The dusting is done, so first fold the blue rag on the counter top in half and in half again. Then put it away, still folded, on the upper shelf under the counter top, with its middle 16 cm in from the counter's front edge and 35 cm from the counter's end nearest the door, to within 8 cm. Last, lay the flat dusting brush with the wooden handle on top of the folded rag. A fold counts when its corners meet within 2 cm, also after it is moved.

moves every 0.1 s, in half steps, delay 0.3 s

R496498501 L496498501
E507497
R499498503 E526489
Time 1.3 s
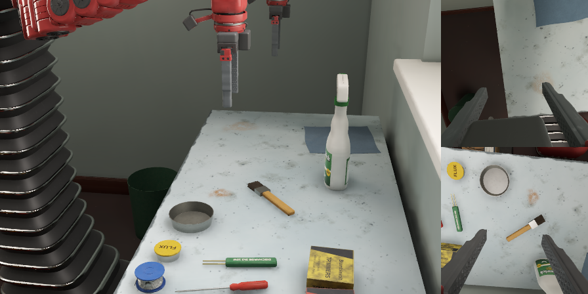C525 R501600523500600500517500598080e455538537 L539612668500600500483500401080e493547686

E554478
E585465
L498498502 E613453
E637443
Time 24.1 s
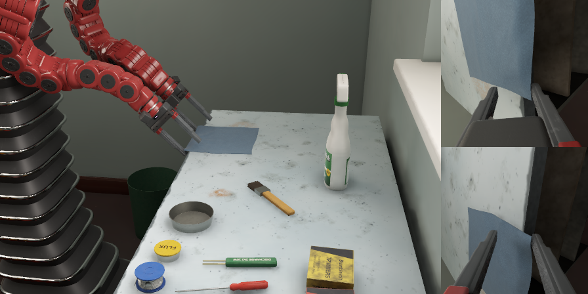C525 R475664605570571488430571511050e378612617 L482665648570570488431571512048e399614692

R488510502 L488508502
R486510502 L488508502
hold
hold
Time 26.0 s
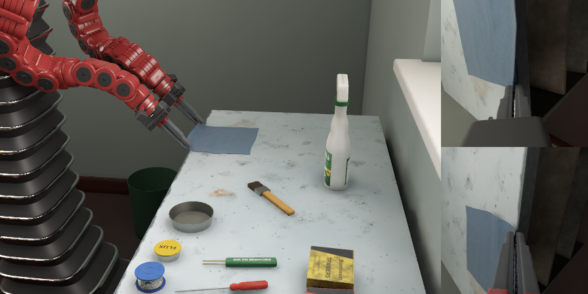C525 R472663606568573488428569512001e376611618 L480663649568572488429569512002e400613694

R571460488507500539500 L571462488509500539500
R569474488507500541500 L571474488509500541500
R569492486507500543500 L569492488507500543500
R571510486507500543500 L571510488507500541500
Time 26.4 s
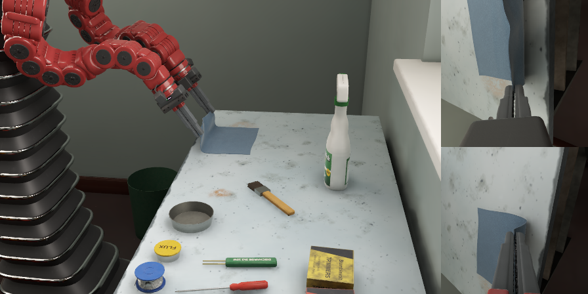C525 R482654604554584490418555514001e397607617 L490654647554583490418555514002e418607687

R571530486507500539500 L571530488507500539500
R569544488508500533500 L569544486506500534500e615466436
R559548488507500527500 L561548488505500528500e599468436
R549546490506500523500 L551546489506500523500
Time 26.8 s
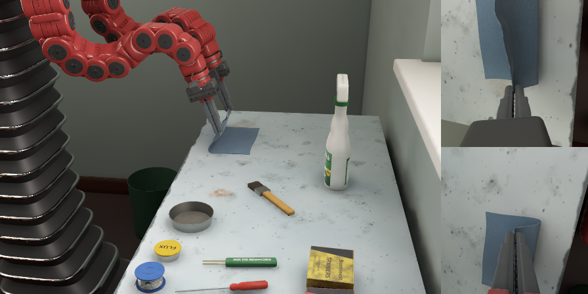C525 R496652602530595494406530516001e429600614 L504652645530595495406531516002e444600675

R539536491505500517500 L539536493505500517500
R530526497504500513500 L530526497504500511500
R514516500 L514516500
R504506501500500502514 L504508501500500502514
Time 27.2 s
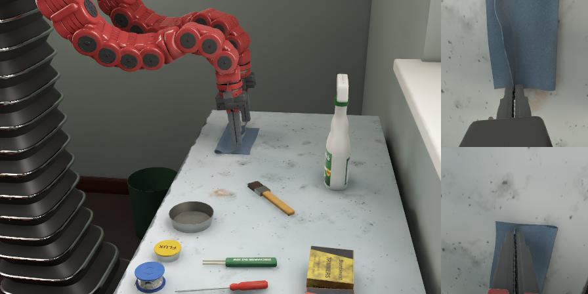C525 R508661599509600497402510517001e452593606 L516661643509600498402510517002e464593664

hold
hold
L498498502
L502498502
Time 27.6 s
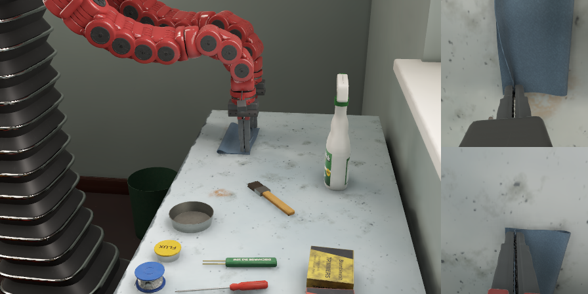C525 R512665598503600499401503517001e460589602 L520665642504600499402504517004e471589660

R512500498499500494500 L512498498501500494500
R524500496498500488500 L522498496498500488500
R532496495497500484500 L528498495497500484500
R534488494497500484500 L530490497497500484500
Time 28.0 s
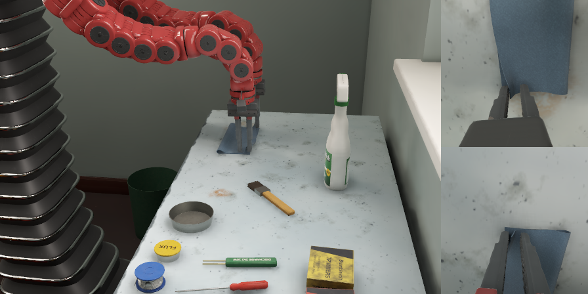C525 R512665599503600499401503517015e460589602 L520665642504600499402504517016e471589660

R524468496498500488500 L522468496498500488500
R514450498 L512450498
R504456501 L504456499
hold
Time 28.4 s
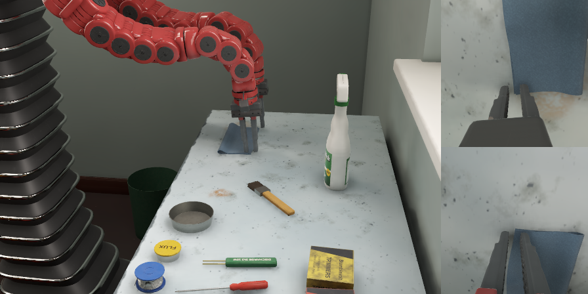C525 R517665598511599497402511517015e460589602 L525665641511599498402512517016e471590660

R498494500
hold
hold
R467508518502500510519 L488494514499500496503
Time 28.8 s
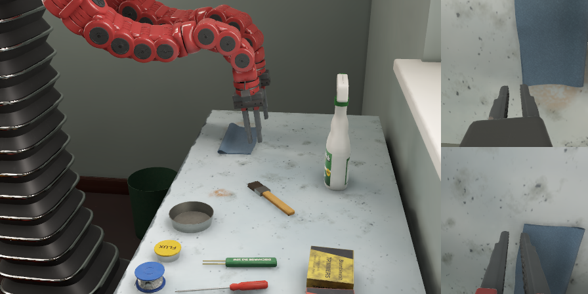C525 R519658598514599497402514517015e460587603 L527658641514599497403515517016e471588661

R439518533503502518530 L479492530498500490505
R426526541504502522500 L471490542498500488500
R439524537503502518500 L472490539498500488500
R462522525502502512500 L474492535498500490500
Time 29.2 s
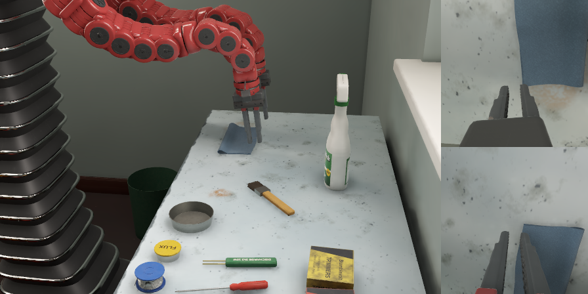C525 R518659598512599497402513517015e460588603 L527658641514599497403515517018e470589662

R482520511 L479492530498500490504
R494520501 L476496528499500492500
R498518498 L480494526499500492500
R496510501502502500500 L476496528499500492500
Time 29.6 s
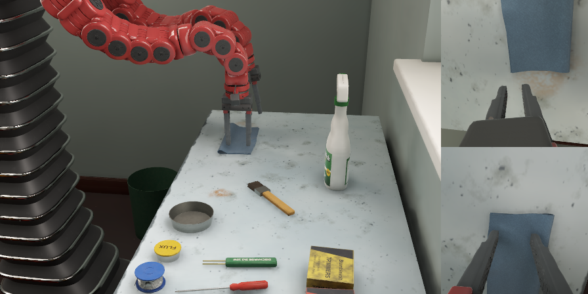C525 R507663605501600499402501518045e457590607 L522656649522597496404522517021e461594670

R494504501502504500500 L476494528499500492504
R492504499500506500500 L477492530498500490500
R488504500500510500500 L473494531498500490504
R478504502500522502500 L467494534498500488500
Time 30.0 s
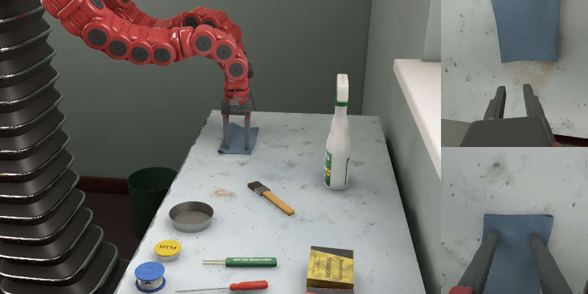C525 R507666605500600499402500519045e457591606 L518656654527596495405527517025e455598677

R468504503500534502500 L463494535498500486503
R462504504500542502500 L459494535497500484500
R458504505500544500500 L459494535497500484504
R458504505500546502500 L459496531495500485500
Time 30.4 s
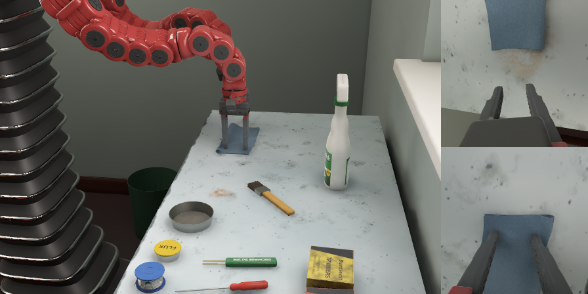C525 R505666605501600500403501526045e455592607 L513655660533594494407534516033e446601683

R461504507500546502500 L460496527495500485503
R467504508500546502500 L458498526498500486500
R466504512500546502500 L461496521498500486503
R466504514500546502500 L461498519498500486500
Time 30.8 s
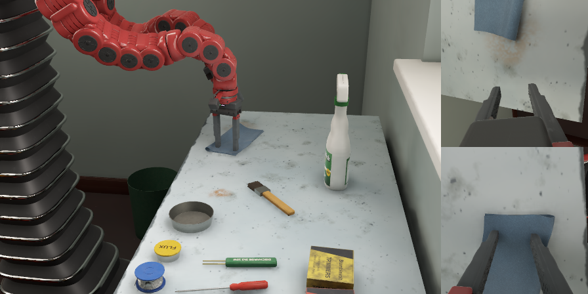C525 R498666606501600500414501550045e449595610 L506654666543590493411543515040e433604691

R466504516500546502500 L462496517498500486503
R469504518500546502500 L460498513498500486500
R469504518500546502500 L464498512498500486503
R469504522500546502500 L461502511498500486500
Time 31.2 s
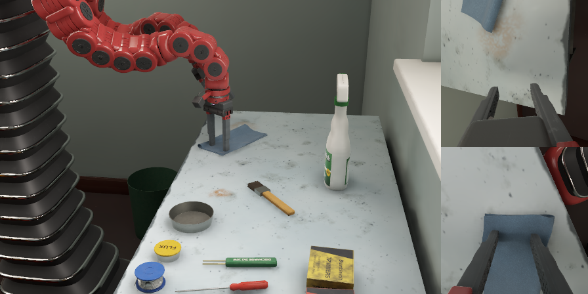C525 R493666608501600500432501573045e444597613 L499653670550586491415551514046e420606696

R472504523500546502500 L465500508498500486500
R476504526500546500500 L462500504498500488500
R476504526500546500500 L466500504498500488504
R476504528500546502500 L468500505498500488500
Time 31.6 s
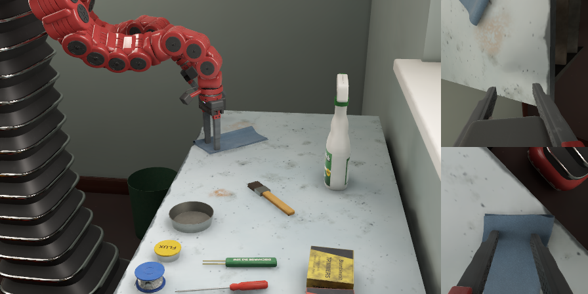C525 R488666611500600500455500589046e439597618 L492653673558581490420559514052e407606699

R477504530500546502500 L468502503498500488500
R479504532500546502500 L470500503498500490500
R480504536500544500500 L472500503498500490504
R482504538500544500500 L472502503499500492500
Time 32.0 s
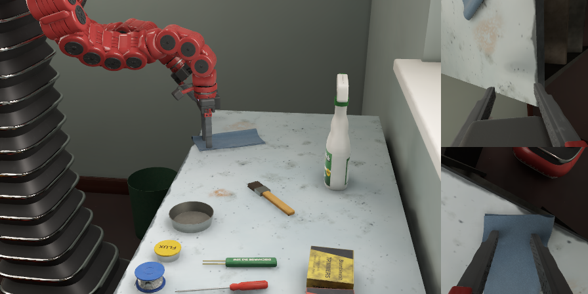C525 R485666616501600500483501598045e435597623 L486654674564576489425565513056e396606700

R481504534500542500500 L476500502499502492500
R488504522502530500500 L484500501499502494500
R492504512
hold
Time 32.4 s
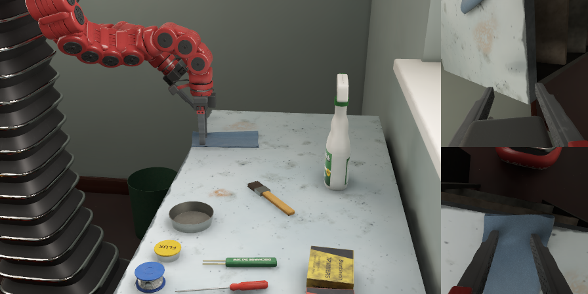C525 R482666622500600499511501599045e433596628 L481654675568572489429569512060e388606701

hold
R497480482495492495500e490492510 L494498479
R497456460488482490500e479482520 L491500459
R499444433480474487500e473478523 L487500445
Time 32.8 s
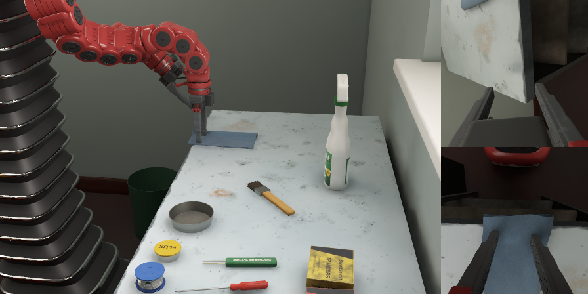C525 R480666624500600500524500597045e431595630 L479654675570571488431571512060e385606701

R496450417475470486513e475482519 L484502444
R494462408472468489500e472496505 L484502442
R496468403468468491514 L486502440
R499474401466468494500 L487502437e501508461
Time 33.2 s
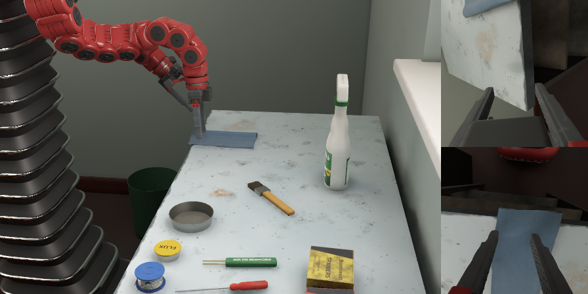C525 R480661619506600494515505599045e428593633 L478655669570570488431571512060e384608698

R501476400466468494500 L485504438
R500478403467468498500 L485504438
R498478405467470500500 L485502438
R500480407467470500500 L485502438
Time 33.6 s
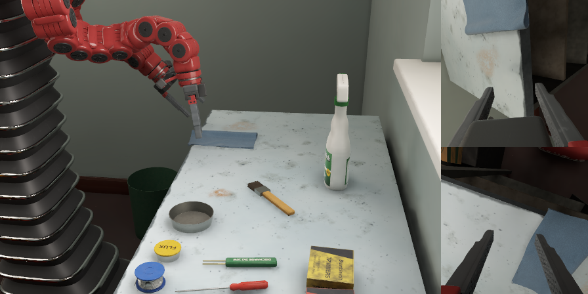C525 R480655602515596478495523597059e423594632 L476655658570570488431571512060e385610692

R500482407468470501500 L486502440
R502482408466468504500e483526460 L484504440500500500500
R503480410466470506500 L484504440
R504482414467470508500 L486502440
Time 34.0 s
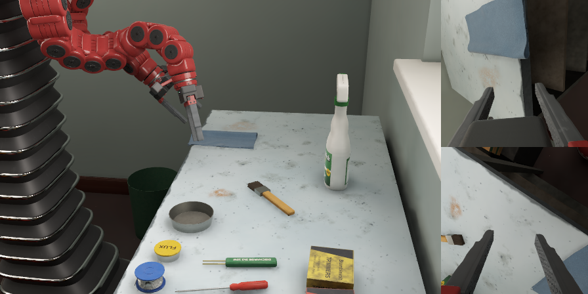C525 R480651584522590463477542588059e420599625 L473656647570570488431571512060e385611684

R504482416467472510500 L486500442
R506480418468470512500 L485502446
R508480426470472513500 L487502447
R504486451479482510500 L492500465
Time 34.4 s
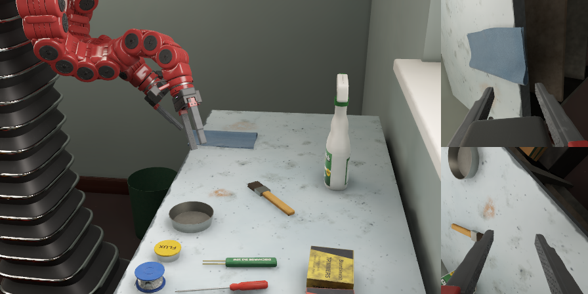C525 R481648568527582450459557571059e417604617 L471657636570570488431571512060e385611676

R500492478 L495498485
hold
hold
R498498502500500500500
